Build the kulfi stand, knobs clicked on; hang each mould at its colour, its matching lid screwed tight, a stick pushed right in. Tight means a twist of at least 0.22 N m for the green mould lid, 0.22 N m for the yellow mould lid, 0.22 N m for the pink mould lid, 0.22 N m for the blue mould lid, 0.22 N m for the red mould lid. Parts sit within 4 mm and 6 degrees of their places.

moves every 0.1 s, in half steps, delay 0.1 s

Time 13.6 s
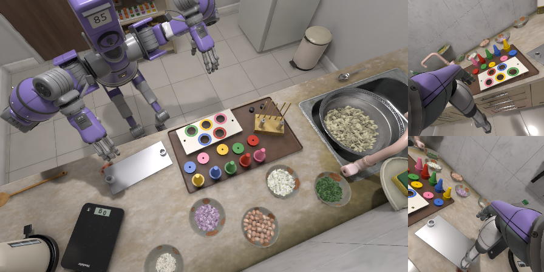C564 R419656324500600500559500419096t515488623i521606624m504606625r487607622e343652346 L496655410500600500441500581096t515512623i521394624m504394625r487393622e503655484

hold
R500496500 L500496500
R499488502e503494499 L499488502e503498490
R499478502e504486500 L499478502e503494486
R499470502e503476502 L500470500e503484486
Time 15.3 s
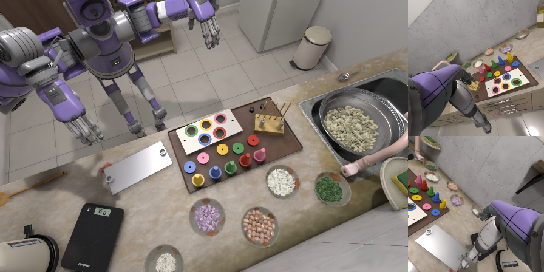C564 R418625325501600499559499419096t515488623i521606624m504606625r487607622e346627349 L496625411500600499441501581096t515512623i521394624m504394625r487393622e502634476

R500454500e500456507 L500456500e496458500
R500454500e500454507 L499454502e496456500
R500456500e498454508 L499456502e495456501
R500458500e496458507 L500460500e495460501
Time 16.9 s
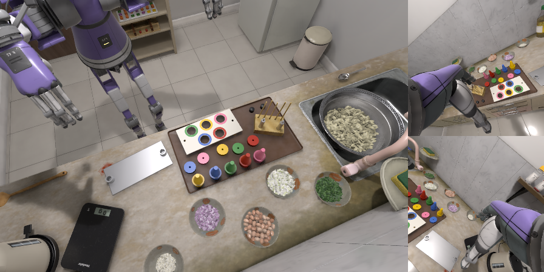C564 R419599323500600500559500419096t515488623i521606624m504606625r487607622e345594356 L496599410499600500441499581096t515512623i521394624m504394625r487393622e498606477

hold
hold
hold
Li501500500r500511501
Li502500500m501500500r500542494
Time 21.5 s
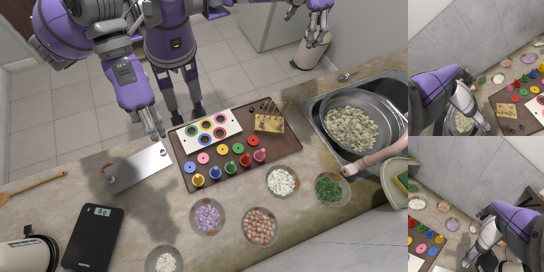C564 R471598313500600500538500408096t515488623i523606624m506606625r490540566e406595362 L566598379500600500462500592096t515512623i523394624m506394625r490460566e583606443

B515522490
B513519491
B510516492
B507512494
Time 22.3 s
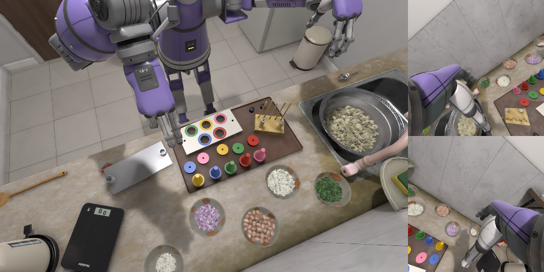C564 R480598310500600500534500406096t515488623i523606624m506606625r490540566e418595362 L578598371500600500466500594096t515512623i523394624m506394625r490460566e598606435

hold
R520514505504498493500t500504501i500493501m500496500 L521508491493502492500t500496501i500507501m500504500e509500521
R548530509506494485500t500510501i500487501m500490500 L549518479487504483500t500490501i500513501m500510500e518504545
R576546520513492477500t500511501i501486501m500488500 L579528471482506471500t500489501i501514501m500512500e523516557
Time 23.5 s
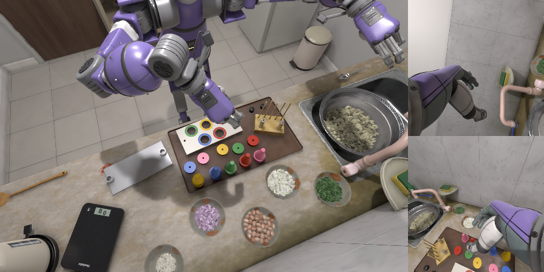C564 R521620333546578542548517414040t515518624i524573626m506575625r490540566e425617355 L627607365577558472510532594056t515487624i524416626m506416625r490460566e606619466

R568518594569502464500t500501500i500497500 L531486527520522396500m501497501r500500501
R562508598581504463500t501512498i499493499m500493498r500500498 L508482526524522398500
R555498596591506467500t500501500i500499500m500499500r500500499 L490482522525522399500m500499500
R545486583595506471500t499500500i500502500m500501500r500500501 L473482519525522399500
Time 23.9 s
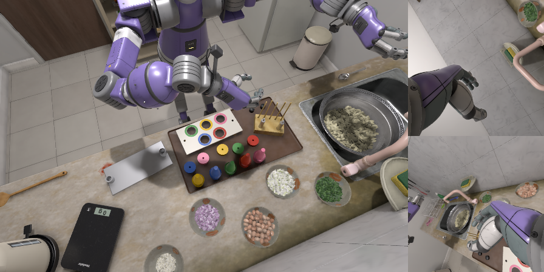C564 R537623355563533570555545430032t515523624i524570625m506570625r490540566e428633355 L635602370591494460540497592060t515490624i524416626m507416626r490460566e604621483

R538478570601506477500t499496501r500500501 L458486517525522399500e486498549
R528474551602508483500e511564518 L440500516526526402500
R522476534604508488500e505556519 L424512516525532408500
R518480517604508491500e505548519 L408532519522542437500
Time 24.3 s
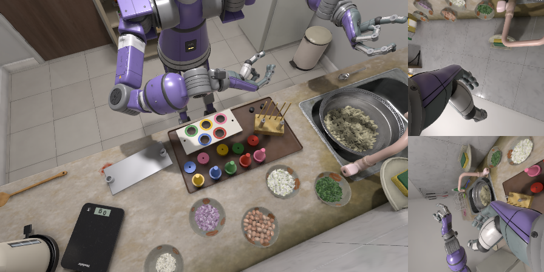C564 R546616370568467566563572471034t515522624i524571625m506571625r490540566e432649359 L624598374557444440535450579060t515491624i524416626m506415625r490460566e600620495

R517484503603508492500 L399544523522550462500
R517492487586514491500 L403538525520550465500
R518500476569522489500 L409528526515544458500
R518500476554522487500 L426522524510536455500e487482515
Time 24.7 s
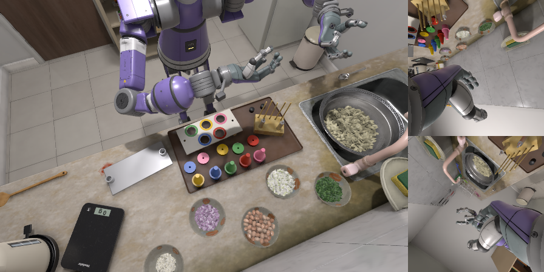C564 R550610369567429521568570521034t515522625i524572625m506571625r490540566e432657362 L602605378510442419534426558060t515491624i524415626m506415625r490460566e596617504

R510500474539518488500 L448518519505526455500e491486511
R503502467530518492500 L465514512501520454500
R505506464529520494500 L468514512499518453500
R508508463535520495500 L467516513498518451500
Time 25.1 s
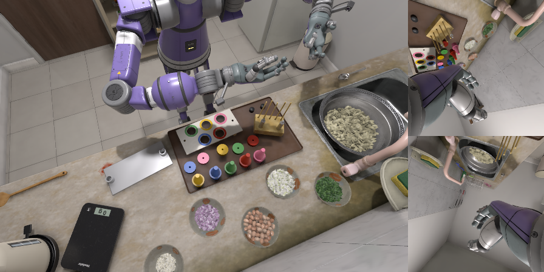C564 R552611362561422487577556530034t515522625i524572625m506571625r490540566e430639356 L588610382473449418517414548060t515491624i524415626m506415625r490460566e593615507

R513522452563516499500 L460528521499524430500
R520538440590512501500e527492497 L456540528498532411500
R524554442603510501500e531498499 L461548533497538404500
R523566451606510501500e531500499 L471554534498540402500
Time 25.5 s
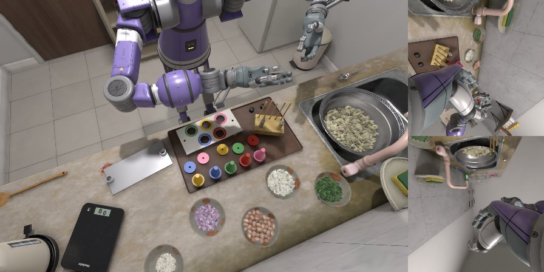C564 R554616350556436447583538542034t515522625i524572625m506571625r490540566e434635355 L578617387437471427481416550060t515491624i524415626m506415625r490460566e592613509

R523574460606510503500 L486558536499542401500
R522578469605512505500 L500560537501544402500
R522576482604516507500 L516558537503544403500
R519576495602520510500 L529556538505542404500
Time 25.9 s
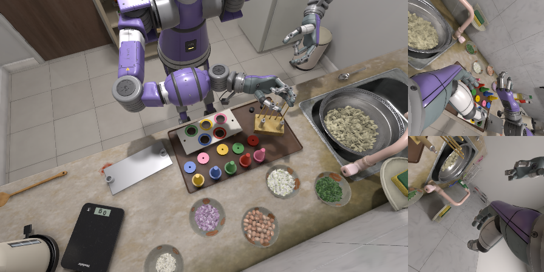C564 R559634340550495414586501551034t515522625i524572625m506571625r490540566e441635355 L574631396417528452445445563060t515491624i524415626m506415625r490460566e592612510

R516570509603522513500e541476501 L544548539509544404500
R510564522600526514500e542476503 L558540540514544404500
R507552536598530517500e545478505 L574530540519542403500
R503538548595530520500e544474507 L579518539520538408500
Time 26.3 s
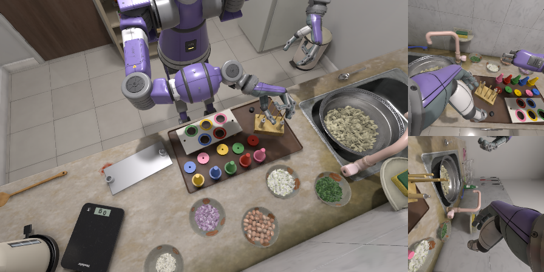C564 R562652341534562429594477525034t515522625i524572625m506571625r490540566e450632355 L584644405447582479443484580060t515491624i524415626m506415625r490460566e591611510

R498522559591532522500e546474508 L569506533519530426500
R496512567585532525500e547482511 L553498524516522447500
R494510559565524523500 L526498510509510475500
R496510544544516516500 L508500502
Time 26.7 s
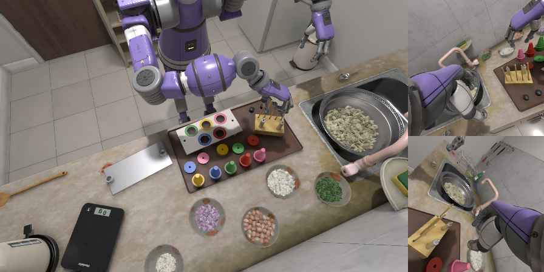C564 R561659356509598480599489488034t515522625i524572625m506571625r490540566e460627357 L601647413497600499459500591060t515491624i524415626m506415625r490460566e590609510

R496526523523510508500 L500500500
R498544508 L498500499500500500500
R500560500
R500564500500498500500 L500500500
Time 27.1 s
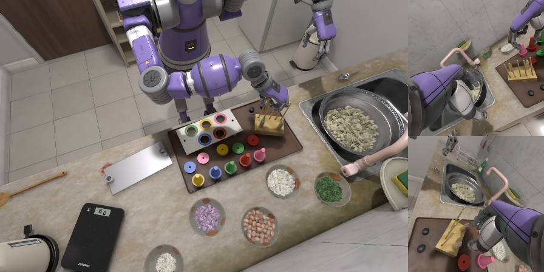C564 R560665362500600500598500479034t515522625i524572625m506571625r490540566e463630358 L602647414500600500460500592060t515491624i524415626m506415625r490460566e590608510

R498560499
R498550499
R500534500
R500522500e497504501
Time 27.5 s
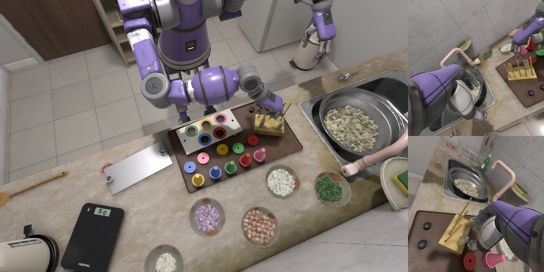C564 R560677362500600500598500480034t515522625i524572625m506571625r490540566e462638359 L602647414500600500460500592060t515491624i524415626m506415625r490460566e590608510

hold
hold
hold
R500502500
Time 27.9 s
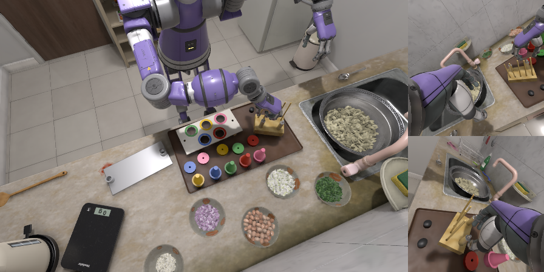C564 R560680362500600500598500480034t515522625i524572625m506571625r490540566e461638359 L602647414500600500460500592060t515491624i524415626m506415625r490460566e590608510

R500506500
R500510500
R501518498
R501528498t500504500i500497500m500498500
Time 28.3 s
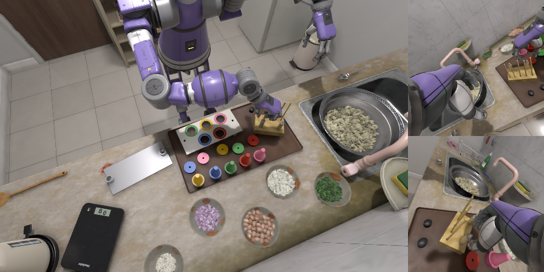C564 R560682362500600500598500480034t515522625i524572625m506571625r490540566e461639359 L602647414500600500460500592060t515491624i524415626m506415625r490460566e590608510

R501536498t500507500i500495500m500496500
R501540498500502500500i500495500m500496500
R501536498t500505500i500495500m500496500
R500530500t500505500i500495500m500496500
